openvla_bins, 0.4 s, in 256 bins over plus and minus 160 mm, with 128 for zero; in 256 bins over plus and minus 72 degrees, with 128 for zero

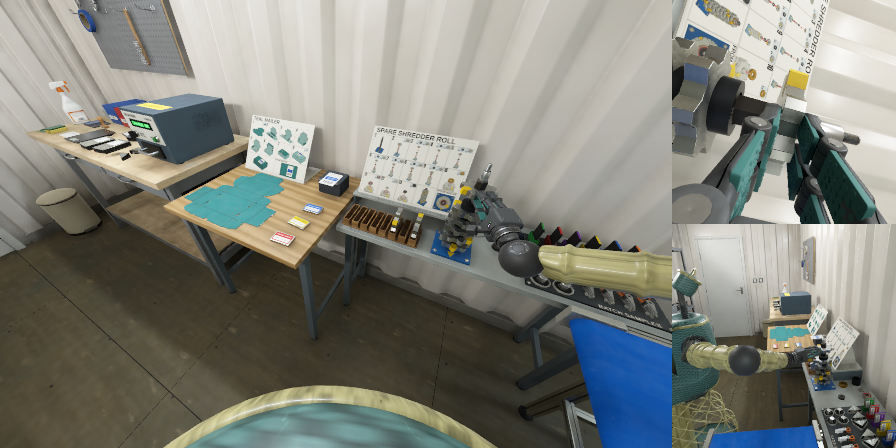R 456 -75 690, 11 -68 73, 0 -73 -68, 18. Base. Camera 615, 0 -76 -65

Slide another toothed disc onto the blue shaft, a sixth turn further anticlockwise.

129 149 145 123 128 128 0 128 128 128
